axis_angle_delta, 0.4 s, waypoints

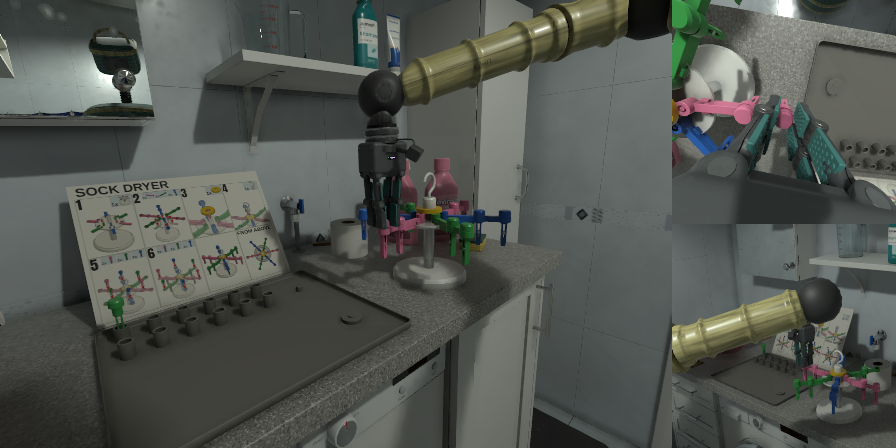R 735 -287 172, 1 0 -100, 24 97 0, 20. Base. Camera 326 224 307, 71 -66 -22, -69 -72 -5

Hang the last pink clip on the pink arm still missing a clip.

position: 0.0 0.1 -0.1; rotation: 0.79 -0.59 -0.15 0.1; gripper: 3.2
base: 0.0 0.0 0.0
